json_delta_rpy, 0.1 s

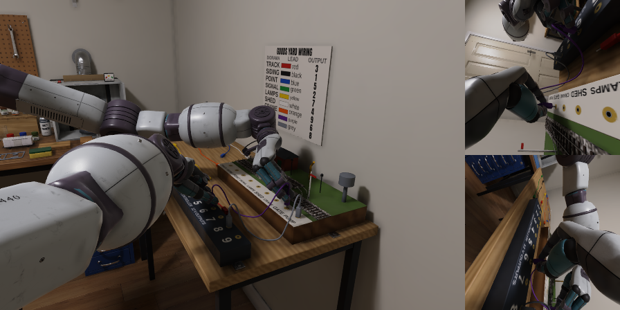R 678 -156 79, 70 -2 -71, 16 98 13, 0, tips 21 44 153, 25 69 155, 9 56 79. L 851 -249 90, 27 -68 -68, 79 56 -25, 0, tips 19 -47 152, 26 -71 155, 9 -56 79. Base. Camera 417 -832 445, 41 85 -33, 90 -43 1

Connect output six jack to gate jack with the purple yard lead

{}
